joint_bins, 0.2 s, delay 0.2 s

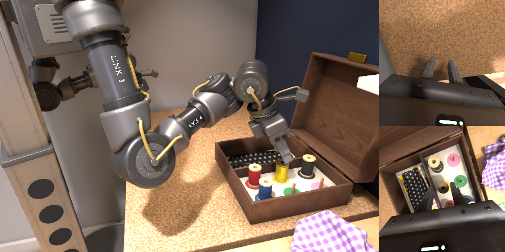R joints -4 20 -2 119 60 -97 -22, 411 -454 113, 36 -21 -91, -49 -87 0, 40. L joints -20 -7 -11 128 -15 -98 -20, 304 127 72, 18 -16 -97, -67 -74 0, 31. Torso joints 834. Camera -60 -784 461, 47 76 -44, 83 -55 -6

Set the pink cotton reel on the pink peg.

139 137 104 127 116 122 159 102 128 128 128 128 128 128 128 71 128
